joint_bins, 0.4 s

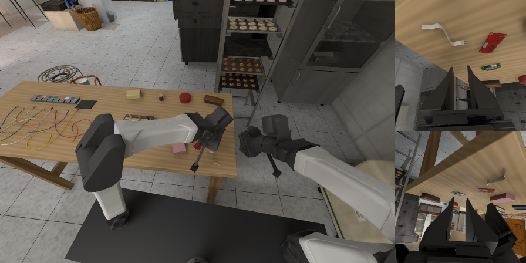R joints 25 -9 128 16 77 -16, 378 -126 98, 52 49 -70, -71 70 -4, 20. L joints 46 16 100 33 105 26, 378 8 80, 53 -18 -83, 28 96 -3, 24. Camera 27 12 648, 59 10 -80, 16 -99 0

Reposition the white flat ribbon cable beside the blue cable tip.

128 128 128 128 128 128 70 135 172 83 167 128 170 83
